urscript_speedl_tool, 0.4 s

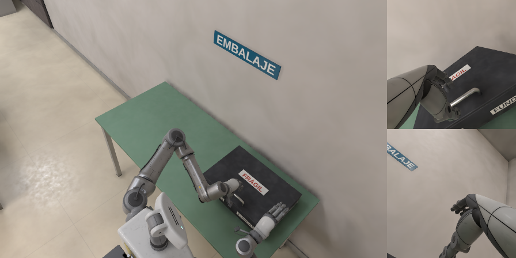R 424 1267 601, 71 41 58, 32 -91 26, 104, tips 9 -10 133, 25 110 135, 7 111 135, -12 112 131. L 264 1421 792, 14 98 13, -72 19 -66, 49, tips 13 -18 134, 25 -83 135, 7 -83 135, -11 -84 131. Base. Camera 1603, 2 75 67, 100 -2 0

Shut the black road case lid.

speedl(in_tool([-0.013, 0.007, -0.004, 0.00, 0.00, 0.00]), a=5) # right
rq_move(0) # right
set_thumb([0.000, 0.000, 0.000]) # right
set_index([0.000, 0.000, 0.000]) # right
set_middle([0.000, 0.000, 0.000]) # right
set_ring([0.000, 0.000, 0.000]) # right
speedl(in_tool([-0.099, -0.010, -0.110, -0.19, 0.01, 0.08]), a=5) # left
rq_move(72) # left
set_thumb([-0.007, 0.034, 0.000]) # left
set_index([0.000, -0.036, 0.000]) # left
set_middle([0.000, -0.037, 0.000]) # left
set_ring([0.000, -0.036, 0.000]) # left
set_base([0.000, 0.000, 0.000])
